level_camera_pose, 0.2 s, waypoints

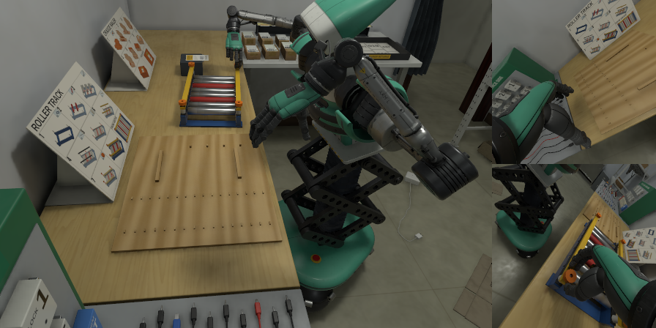R -18 602 1529, -1 100 1, 14 1 -99, 36, tips 15 22 125, 24 73 125, 6 72 125, -10 40 66, -22 39 59. L 94 408 621, 0 100 0, 99 0 10, 96, tips 15 12 123, 21 -106 124, 4 -106 125, -13 -107 122, -28 -104 102. Base. Camera 710, 3 62 78, 100 -4 0
R496651632499600501514501401036t500500500i500500500m500500500r500500500l500500500 L524602405500600500599500510096t500500500i500500500m500500500r500500500l500500500 B500500500

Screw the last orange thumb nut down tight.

R496651632499600500528501404036l501500499
